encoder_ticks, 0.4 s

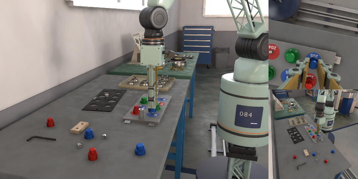R joints 43 30 123 0 27 41, 478 -424 871, 0 0 -100, 100 9 0, 22. Torso joints 37. Base. Camera 1432 -188 1218, -91 -30 -29, -31 95 -1
2542,2387,3448,2049,2358,2518,22,37,0,0,2048

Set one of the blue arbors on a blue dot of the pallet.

2542,2398,3454,2049,2340,2519,0,37,0,0,2048
